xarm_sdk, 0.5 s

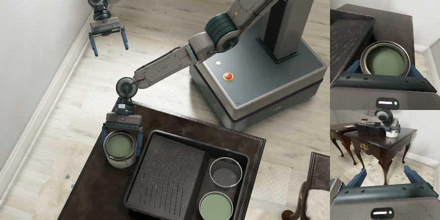R 673 -80 604, 17 92 -35, 99 -15 9, 110. L 814 341 615, 48 66 -58, 81 -59 0, 106. Camera 922 997 1891, -20 -48 -85, -89 45 -4
right.set_servo_cartesian([672.9, -79.8, 604.2, 165.9, -68.7, 94.8])
right.set_gripper_position(850)
left.set_servo_cartesian([814.3, 341.4, 614.9, -179.7, -54.8, 54.0])
left.set_gripper_position(816)

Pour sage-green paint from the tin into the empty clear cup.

right.set_servo_cartesian([672.7, -80.2, 604.3, 165.7, -68.7, 95.0])
left.set_servo_cartesian([812.3, 342.0, 662.5, -179.9, -54.9, 54.0])
left.set_gripper_position(695)
